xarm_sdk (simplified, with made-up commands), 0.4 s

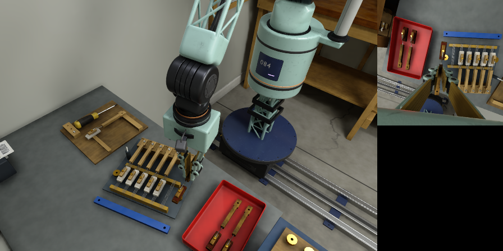R 864 134 125, 0 0 -100, 24 -97 0, 10. Base. Camera 1207 422 785, -53 -46 -72, -66 75 1
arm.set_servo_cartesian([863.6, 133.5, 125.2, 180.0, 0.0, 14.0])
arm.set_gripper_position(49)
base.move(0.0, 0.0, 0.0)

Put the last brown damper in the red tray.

arm.set_servo_cartesian([875.0, 234.0, 112.1, 180.3, -0.2, 8.3])
arm.set_gripper_position(0)
base.move(0.0, -0.1, 0.0)
